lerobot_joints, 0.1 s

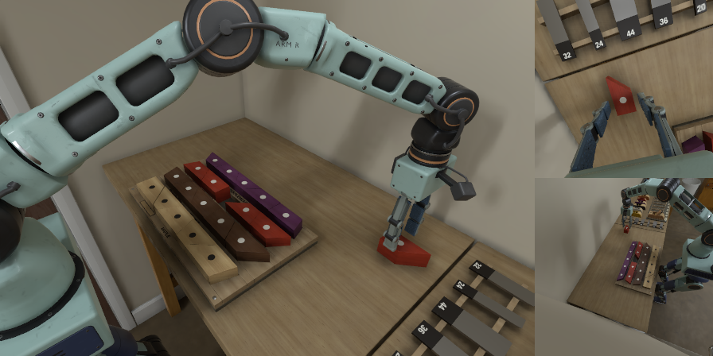R joints 11 59 -22 58 21 66 60, 634 -239 70, -1 1 -100, -100 4 1, 61. Torso joints 382. Base. Camera 137 -432 537, 50 65 -57, 78 -62 -3
{"j1.pos": 11.2, "j2.pos": 59.3, "j3.pos": -22.5, "j4.pos": 58.4, "j5.pos": 21.5, "j6.pos": 66.4, "j7.pos": 60.3, "grip.pos": 44, "t1.pos": 382.5, "forward.pos": 0.0, "left.pos": 0.0, "turn_left.pos": 0.0}

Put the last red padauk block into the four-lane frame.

{"j1.pos": 11.4, "j2.pos": 59.5, "j3.pos": -22.1, "j4.pos": 58.9, "j5.pos": 22.1, "j6.pos": 65.3, "j7.pos": 60.3, "grip.pos": 44, "t1.pos": 382.4, "forward.pos": -0.1, "left.pos": 0.0, "turn_left.pos": 0.0}
